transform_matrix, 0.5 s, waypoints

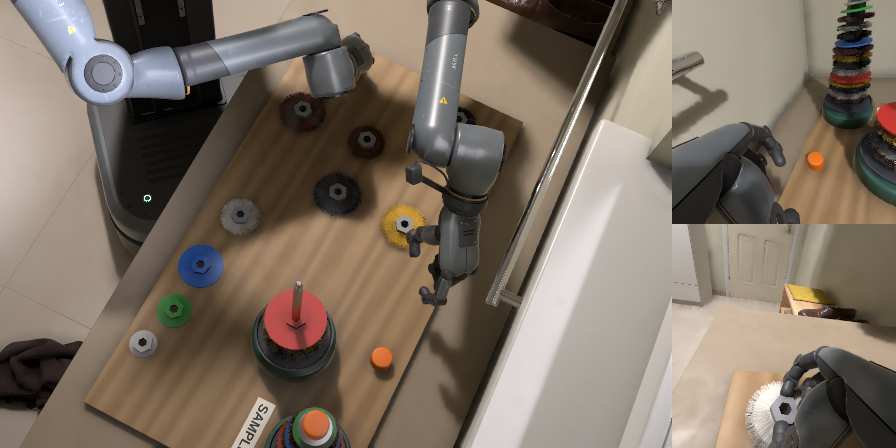R 210 266 18, -34 -21 -92, -41 91 -6, 13, tips 18 26 108, 26 67 109, 6 44 75, -13 40 66. L 665 267 131, -4 -41 -91, -100 -4 6, 29, tips 18 -14 108, 27 -77 109, 6 -44 75, -13 -40 67. Base. Camera 1055 -70 1463, -35 16 -92, 28 96 7
right matrix: -0.849 -0.405 -0.338 0.210 -0.353 0.912 -0.209 0.266 0.393 -0.058 -0.918 0.018; gripper: 0.013; thumb: 0.018 0.026 0.108; index: 0.026 0.067 0.109; middle: 0.006 0.044 0.075; ring: -0.013 0.040 0.066
left matrix: 0.059 -0.998 -0.035 0.665 -0.911 -0.039 -0.410 0.267 0.408 0.056 -0.911 0.131; gripper: 0.029; thumb: 0.018 -0.014 0.108; index: 0.027 -0.077 0.109; middle: 0.006 -0.044 0.075; ring: -0.013 -0.040 0.067
base: 0.000 0.000 0.000

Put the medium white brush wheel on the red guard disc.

right matrix: -0.846 -0.415 -0.336 0.217 -0.361 0.908 -0.212 0.261 0.393 -0.058 -0.918 0.032; gripper: 0.000; thumb: 0.018 0.030 0.106; index: 0.025 0.056 0.106; middle: 0.006 0.044 0.070; ring: -0.013 0.041 0.062
left matrix: 0.065 -0.997 -0.033 0.666 -0.910 -0.046 -0.411 0.267 0.408 0.057 -0.911 0.131; thumb: 0.018 -0.015 0.108; index: 0.027 -0.078 0.109; middle: 0.006 -0.044 0.074; ring: -0.013 -0.040 0.066
base: 0.000 0.000 0.001
